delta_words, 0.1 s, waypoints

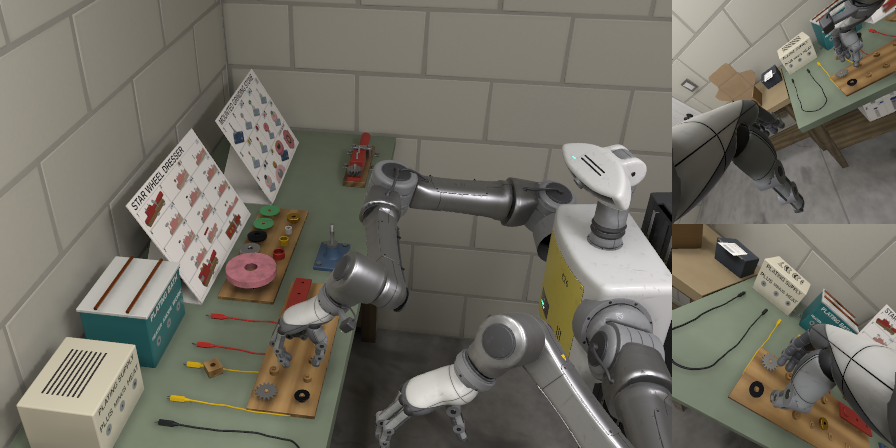R -72 970 1039, 1 100 1, -99 0 16, 39, tips 14 23 134, 25 79 135, 7 79 135, -11 43 72. L 135 882 779, 0 100 0, 100 0 2, 104, tips 9 10 133, 25 -112 135, 7 -113 135, -11 -113 131. Base. Camera 1083, 0 53 85, 100 0 0

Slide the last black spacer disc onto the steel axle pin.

R left 1 down 34 near 7 tipnear 1 tipleft 1 close 1t500500500m500500500r500500500 L left 1 away 1 tipaway 0 B500500500
